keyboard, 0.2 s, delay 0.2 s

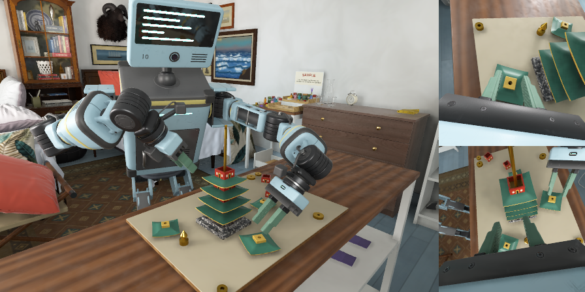R -83 255 669, 49 75 45, 67 0 -74, 42. L 117 397 626, -63 74 -22, -34 -1 94, 38. Base. Camera 477, 1 29 96, 100 -2 0

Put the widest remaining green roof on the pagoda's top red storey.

L> a2 f8 e1
